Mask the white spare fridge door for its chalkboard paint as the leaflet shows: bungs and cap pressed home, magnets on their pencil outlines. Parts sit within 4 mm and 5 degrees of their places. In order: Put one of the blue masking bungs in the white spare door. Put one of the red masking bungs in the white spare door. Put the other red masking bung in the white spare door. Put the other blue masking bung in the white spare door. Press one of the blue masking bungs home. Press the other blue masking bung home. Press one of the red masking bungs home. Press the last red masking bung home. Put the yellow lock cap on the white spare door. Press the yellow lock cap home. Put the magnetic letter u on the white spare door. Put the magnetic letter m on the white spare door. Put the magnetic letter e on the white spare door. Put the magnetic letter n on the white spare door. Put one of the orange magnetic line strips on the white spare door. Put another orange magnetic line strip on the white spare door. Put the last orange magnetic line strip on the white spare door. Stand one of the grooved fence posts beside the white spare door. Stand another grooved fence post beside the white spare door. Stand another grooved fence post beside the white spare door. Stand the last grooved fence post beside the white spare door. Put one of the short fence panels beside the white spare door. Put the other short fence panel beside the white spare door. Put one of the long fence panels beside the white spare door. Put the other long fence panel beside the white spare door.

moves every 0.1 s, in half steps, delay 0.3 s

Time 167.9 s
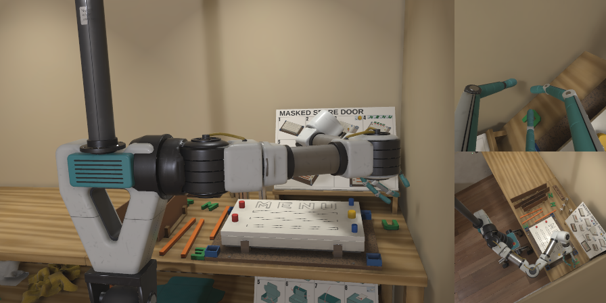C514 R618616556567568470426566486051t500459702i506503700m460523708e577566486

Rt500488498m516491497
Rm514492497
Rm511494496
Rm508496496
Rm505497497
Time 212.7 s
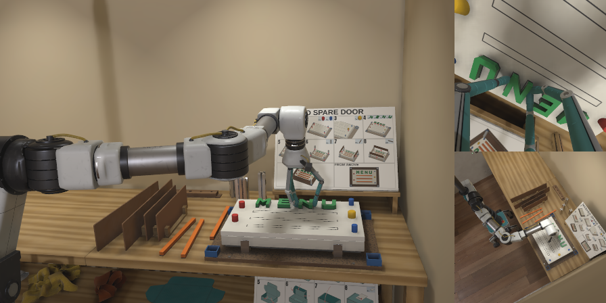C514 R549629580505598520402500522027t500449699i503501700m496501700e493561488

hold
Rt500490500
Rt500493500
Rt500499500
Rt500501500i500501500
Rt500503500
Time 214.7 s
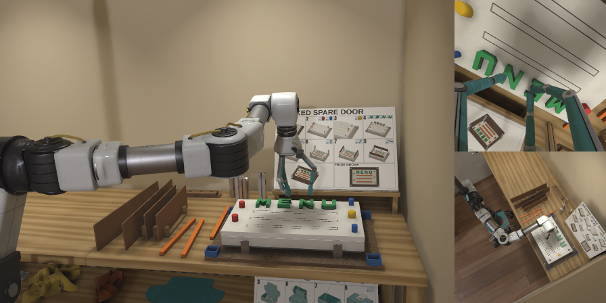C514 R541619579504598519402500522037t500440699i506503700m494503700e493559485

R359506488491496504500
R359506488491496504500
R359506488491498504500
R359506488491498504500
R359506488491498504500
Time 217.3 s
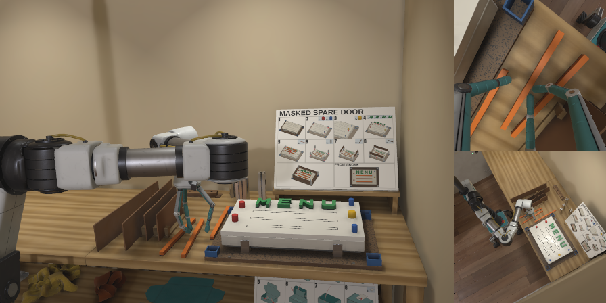C514 R462643572500600500401500517035t500454699i511507699m489506699e493563486

Rt500507500i505503500m494503501
Rt500508500m496502500
Rt500508500i502501500m498501500
Rt500507500
Rt500507499
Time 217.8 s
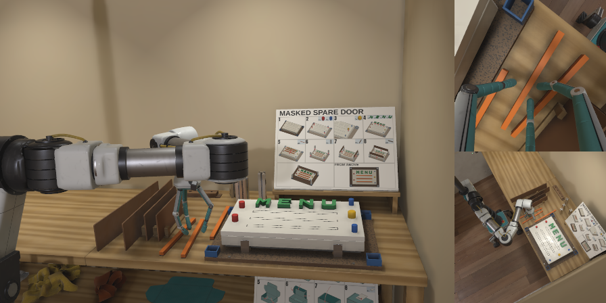C514 R462643572500600500401500517042t500463700i519511700m481511699e493563486

hold
Rt500503500
hold
hold
hold
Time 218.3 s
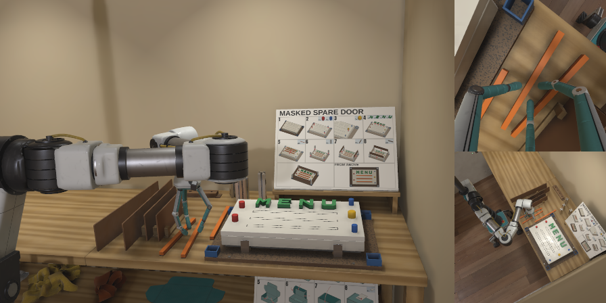C514 R462643572500600500401500517036t500476699i521512700m479512699e493563486

R497510499
R497522499
R497528499498498501500
R497526499
R499516498500500500500
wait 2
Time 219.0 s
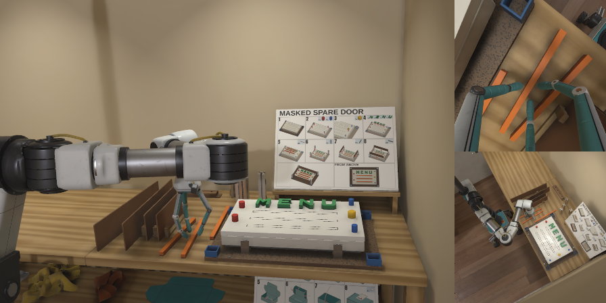C514 R462646572500600500401500517036t500476700i521512700m479512699e493563486

Rt500499500
hold
Rt500499499
R497498499
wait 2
Rt500500501i501501500
hold
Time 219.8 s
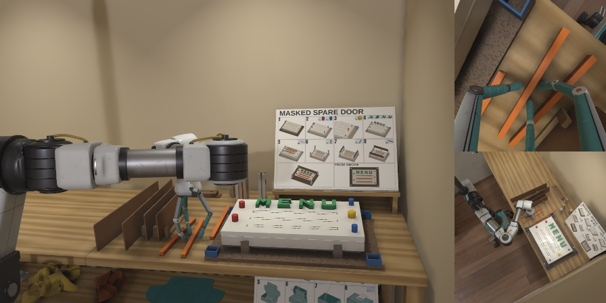C514 R463648572500600500401500517036t500475700i521512699m479512699e493564486

Ri501502500
Rt500501500i501501500
R497500499i500499500
Rt500506500i495497500m505497500
Rt500511500i490494500m509495500
Rt500512500i490494500m510494500
Rt500502500i498499500m501499500
R497500499t500506497i493496497m507495497
Rt500513494i486491493m514491493
Rt500517494i483489492m519488492
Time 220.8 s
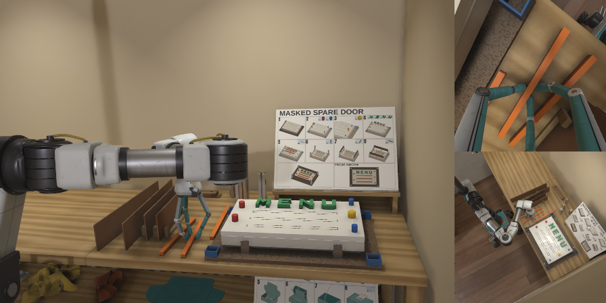C514 R463648572500600500401500517019t500484700i513508700m487508700e493564486

Ri488489495m513489494
Rt500517495i493489497m508488496
Rt500516495i489490495m511489495
hold
hold
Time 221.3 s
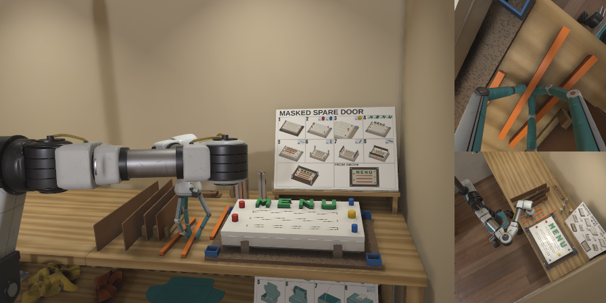C514 R463649572500600500401500517009t500485698i506507697m495507697e493564486

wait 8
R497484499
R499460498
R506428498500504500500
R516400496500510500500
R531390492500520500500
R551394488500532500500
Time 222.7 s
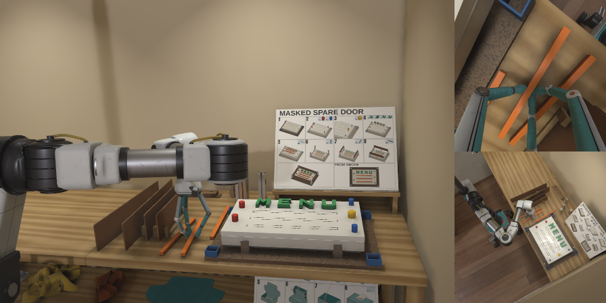C514 R463646572500600500401500517009t500485698i505507697m495507697e493563486

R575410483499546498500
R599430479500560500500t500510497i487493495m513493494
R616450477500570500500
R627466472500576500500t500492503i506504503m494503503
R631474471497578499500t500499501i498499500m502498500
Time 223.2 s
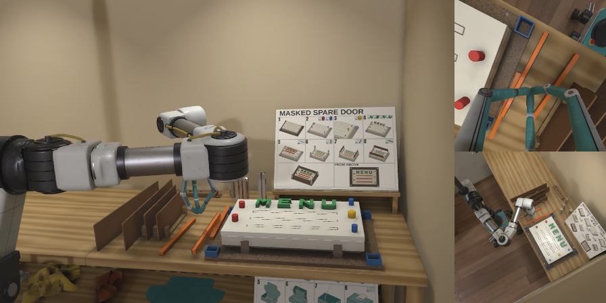C514 R471625571500600500406500534000t500494696i505502696m496502696e493560481

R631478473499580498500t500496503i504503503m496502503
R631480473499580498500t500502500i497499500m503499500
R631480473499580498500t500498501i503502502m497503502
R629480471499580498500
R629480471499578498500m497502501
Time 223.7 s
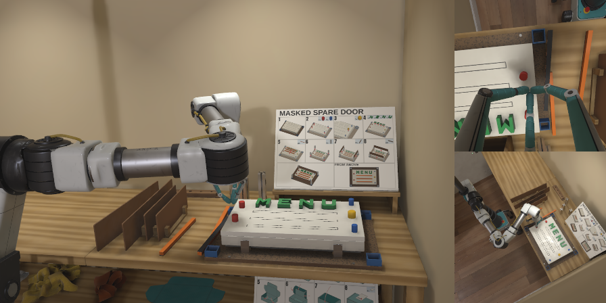C514 R502617565499600500443500582004t500491699i507504698m494503698e493559474

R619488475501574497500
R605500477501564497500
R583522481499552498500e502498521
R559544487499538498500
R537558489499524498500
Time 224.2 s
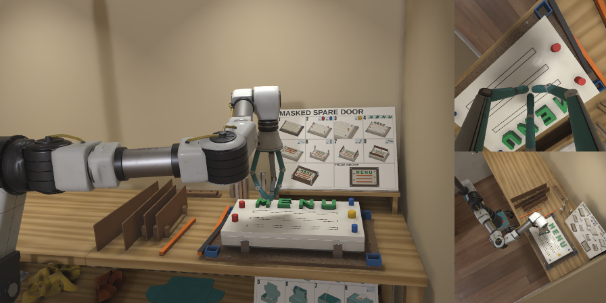C514 R528614560499600500494500600008t500490699i509505699m491505699e493559475

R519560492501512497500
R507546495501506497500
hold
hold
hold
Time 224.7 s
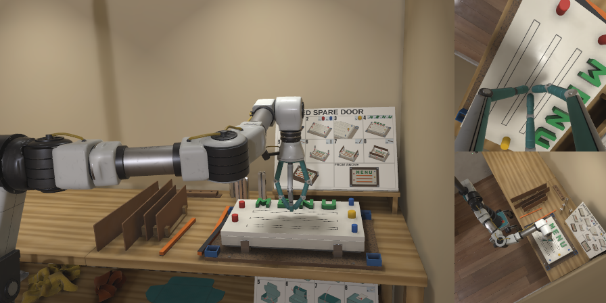C514 R541624557499600500521500598008t500490699i509505699m491505700e493559478

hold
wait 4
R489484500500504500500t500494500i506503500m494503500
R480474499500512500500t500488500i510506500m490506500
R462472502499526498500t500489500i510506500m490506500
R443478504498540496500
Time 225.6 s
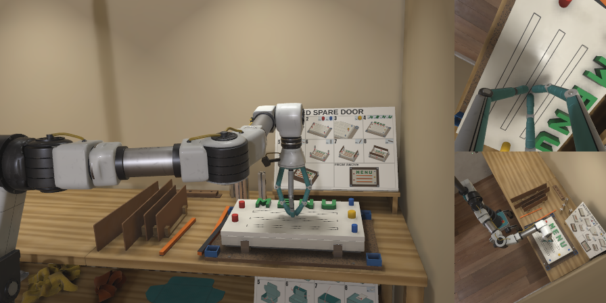C514 R542627557500600500523500597008t500490699i509505699m491505700e493559477

R423484507500558496500
R406486508500570496500
R397486507500578496500
R393486509500582496500
R393488509502582495500
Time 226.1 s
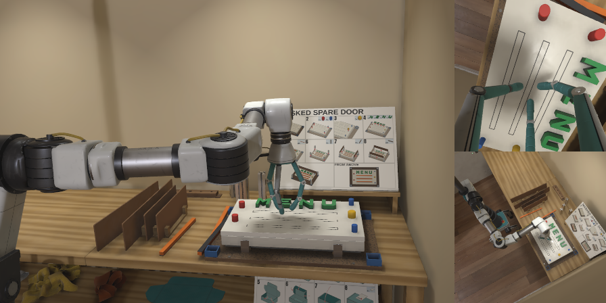C514 R533623558502600500543499590033t500477699i520512699m480512700e493559474

R393488509504584494500
R392486510504584494500
R392486510504584494500
R392490511504582494500
R396498510506580493500
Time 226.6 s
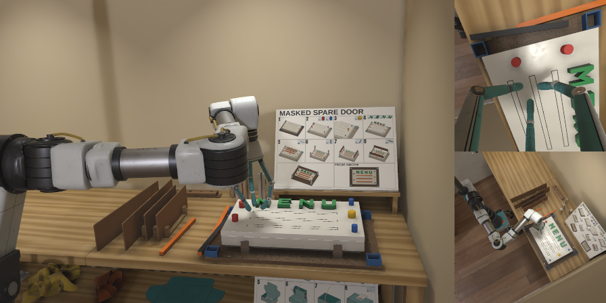C514 R511621560506600499587495550033t500477699i520512699m480512700e492558470

R408516507506570493500
R422536506505560496500
R443562504503544497500
R460578503504532498500
R476578499502518499500
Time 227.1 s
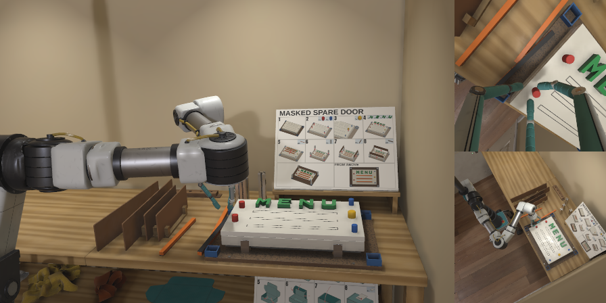C514 R488621562511599497599489487033t500477699i520512699m480512700e493559474

R488562498
R495536498
R497516499
hold
hold
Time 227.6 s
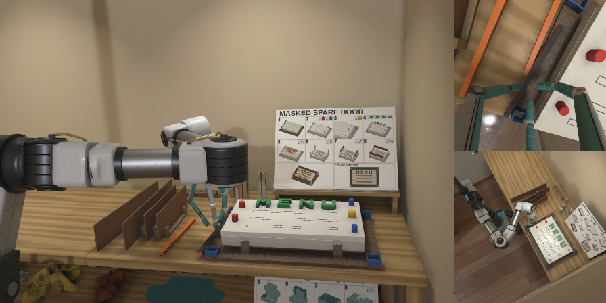C514 R481636563512599496594488469033t500477699i520512699m480512700e493561476

hold
R497512499500502500500
R496528500501504502500
R496538500
R497536499
R497524499
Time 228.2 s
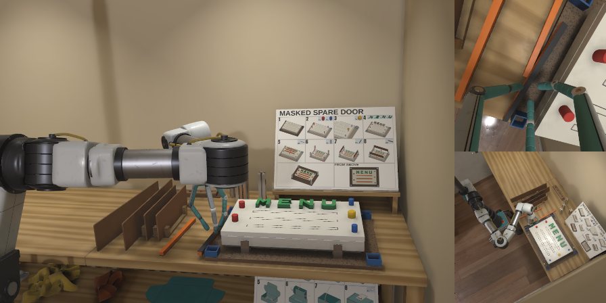C514 R481638563512599497594488469033t500477699i520512699m480512700e493562476

hold
hold
hold
hold
Rt500505500i495497500m505497500
